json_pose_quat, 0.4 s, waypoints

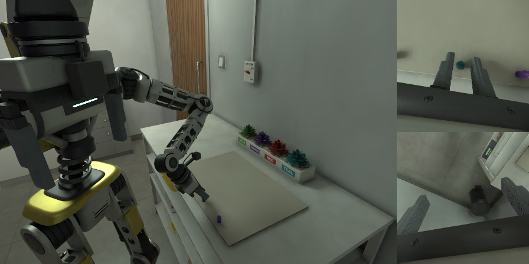R 349 -203 450, 0 0 -100, 0 100 0, 110. L 337 208 47, 41 42 -81, 71 -70 0, 26. Base. Camera 583 -373 583, -37 83 -41, 92 38 -5
{"right": {"position": [0.349, -0.203, 0.450], "rotation": [0.000, 0.000, 1.000, 0.001], "gripper": 0.110}, "left": {"position": [0.337, 0.208, 0.047], "rotation": [0.121, -0.877, -0.367, -0.286], "gripper": 0.026}, "base": [0.000, 0.000, 0.000]}

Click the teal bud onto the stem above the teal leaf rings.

{"left": {"position": [0.336, 0.208, 0.034]}}
